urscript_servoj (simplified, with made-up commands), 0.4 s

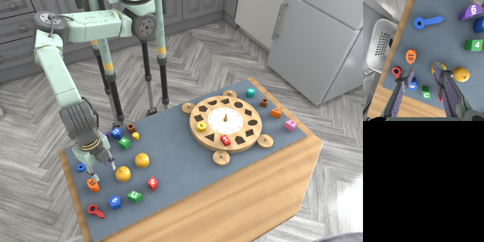R joints 77 108 -101 84 -69 82 156, 696 -337 95, 0 1 -100, -45 89 1, 45. Torso joints 575. Base. Camera 1205 -324 838, -58 31 -75, 47 88 0
servoj([1.3446, 1.8926, -1.7625, 1.4574, -1.2118, 1.4273, 2.7244])
rq_move(159)
set_torso([0.575])
set_base([0.000, 0.000, 0.0000])

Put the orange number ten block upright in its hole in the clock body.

servoj([1.3544, 1.8656, -1.8023, 1.3731, -1.2329, 1.4074, 2.7334])
